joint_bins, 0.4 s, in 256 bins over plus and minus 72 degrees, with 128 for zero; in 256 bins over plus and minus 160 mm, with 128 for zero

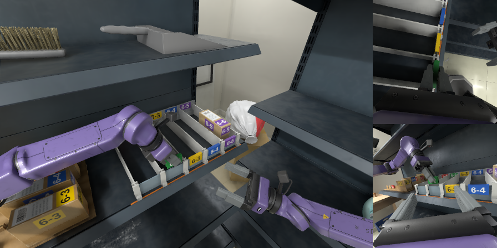R joints 89 76 65 122 55 -40 38, 472 -119 967, 40 90 15, 91 -41 1, 94. L joints 97 41 96 104 70 82 -14, 533 41 986, 28 -42 -87, -83 -56 0, 15. Torso joints 665. Base. Head 0 34. Camera 138 0 1399, 82 0 -57, 0 -100 0

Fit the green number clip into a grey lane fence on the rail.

128 128 128 128 128 128 128 255 126 129 127 129 126 125 129 28 128 128 128 128 128 128
